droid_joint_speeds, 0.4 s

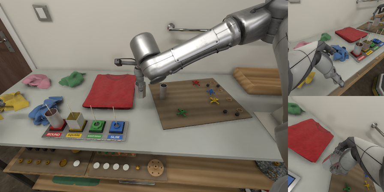R joints 106 59 -103 126 61 -73 110, 631 -135 184, 2 0 -100, 97 -24 2, 46, tips 13 18 134, 26 80 135, 7 80 135, -11 47 60. L joints 42 64 -7 70 103 -92 -14, 640 491 146, -26 -42 -87, -85 53 0, 104, tips 9 10 133, 25 -112 135, 7 -113 135, -11 -113 131. Torso joints 628. Base. Head -15 40. Camera 138 -20 536, 74 -20 -64, -26 -97 0

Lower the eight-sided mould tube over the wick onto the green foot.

[0.19, -0.51, 0.20, -0.14, 0.33, -0.28, 0.30, 0.70, 0.000, 0.000, 0.000, 0.000, 0.000, 0.000, 0.000, 0.000, 0.000, 0.000, 0.000, 0.000, 0.00, 0.00, 0.00, 0.00, 0.00, 0.00, 0.00, 0.00, 0.000, 0.000, 0.000, 0.000, 0.000, 0.000, 0.000, 0.000, 0.000, 0.000, 0.000, 0.000, 0.000, 0.000, 0.000, 0.000, 0.00, 0.00]
